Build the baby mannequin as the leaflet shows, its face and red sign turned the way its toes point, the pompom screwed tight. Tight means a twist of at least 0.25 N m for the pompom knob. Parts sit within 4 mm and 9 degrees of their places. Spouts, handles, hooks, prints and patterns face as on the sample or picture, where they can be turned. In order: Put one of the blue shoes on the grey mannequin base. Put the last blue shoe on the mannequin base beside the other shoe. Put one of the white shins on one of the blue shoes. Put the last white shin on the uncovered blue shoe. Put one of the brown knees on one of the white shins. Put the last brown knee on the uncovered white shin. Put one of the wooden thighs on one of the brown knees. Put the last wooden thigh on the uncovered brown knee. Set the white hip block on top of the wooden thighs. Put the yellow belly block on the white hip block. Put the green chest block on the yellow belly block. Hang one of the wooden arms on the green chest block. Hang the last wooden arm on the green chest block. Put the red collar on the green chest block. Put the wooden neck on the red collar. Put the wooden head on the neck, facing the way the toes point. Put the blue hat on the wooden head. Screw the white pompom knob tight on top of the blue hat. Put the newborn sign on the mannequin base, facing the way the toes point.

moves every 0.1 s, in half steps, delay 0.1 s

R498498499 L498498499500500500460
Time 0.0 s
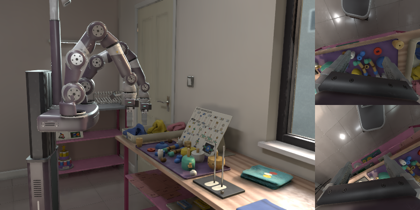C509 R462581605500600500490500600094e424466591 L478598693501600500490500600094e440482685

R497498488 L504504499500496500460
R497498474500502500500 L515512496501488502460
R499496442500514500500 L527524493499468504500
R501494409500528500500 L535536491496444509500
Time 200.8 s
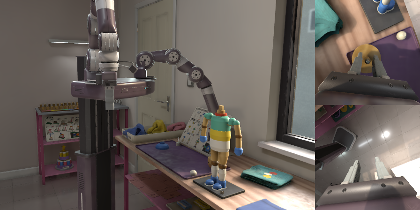C509 R455543501500600500519500402045e441430540 L584631633498591460400501508031e551518656

L500498500500500500469
hold
L498498501
hold
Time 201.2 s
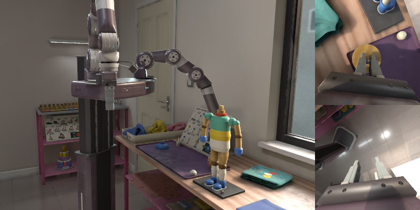C509 R455543501500600500519500402045e441430540 L584631633498591460400501508015e551518656

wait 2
L498480501
L498456501
L501416496
L503382487
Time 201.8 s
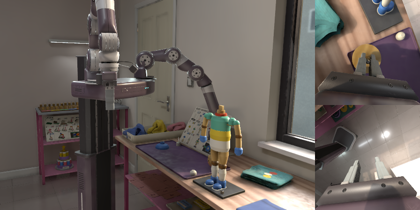C509 R455543501500600500519500402045e441430540 L584626633498592460400501508015e552509656

L509360473498502501500
L512360458
L514360445498504501500
L515362438
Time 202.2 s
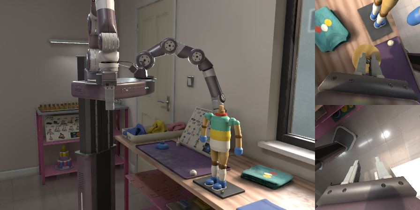C509 R455543501500600500519500402045e441430540 L586598627498591460400501508015e550484651

L511364433499504502500
L508364430
L502366429500504500500
L497366426500504500500
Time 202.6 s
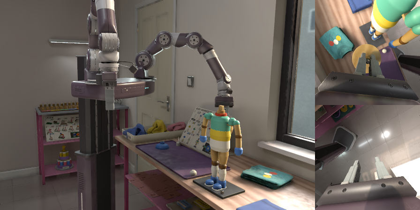C509 R455544501500600500519500402045e441430540 L588571613497591460401501510015e544464644

L491364426498504501500
L484366424498504501500
L476370424
L469374421500504500500
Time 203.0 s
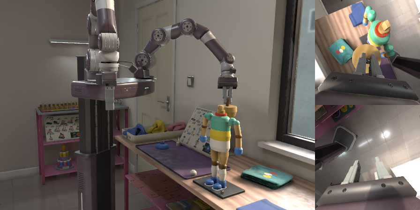C509 R455544501500600500519500402045e441430540 L586544597496592460401501513015e534449637

L461388421
L454406421498502501500
L451450432
L458492449
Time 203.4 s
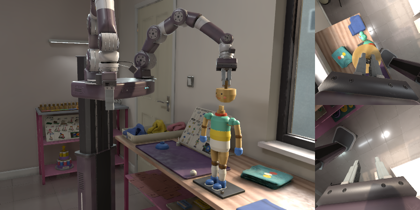C509 R454544501500600500519500402045e441430540 L578524581495592460401501514015e525441632

L473520470
L487528489
L494520500
L499504504
